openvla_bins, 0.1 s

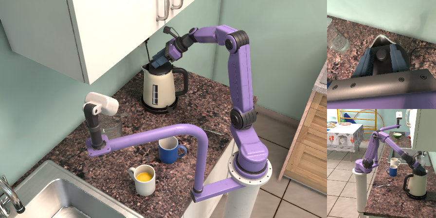R -34 -211 1502, -77 43 47, 5 -69 72, 39. Camera 2039, -1 -72 -69

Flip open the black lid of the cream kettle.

128 128 128 128 128 128 97
